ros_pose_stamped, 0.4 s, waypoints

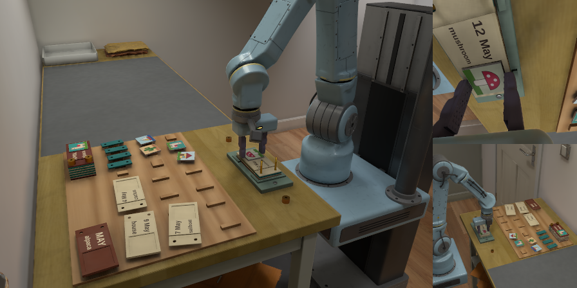R 348 38 820, 1 0 -100, 100 0 1, 43. Camera 714 749 1247, -34 -83 -45, -92 38 -1
pose: {position: {x: 0.3480, y: 0.0381, z: 0.8204}, orientation: {x: 0.707, y: 0.708, z: 0.004, w: 0.001}}
gripper: {position: 0.0431}

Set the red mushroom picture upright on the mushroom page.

pose: {position: {x: 0.3477, y: 0.0382, z: 0.8184}, orientation: {x: 0.707, y: 0.707, z: 0.004, w: 0.001}}
gripper: {position: 0.0396}
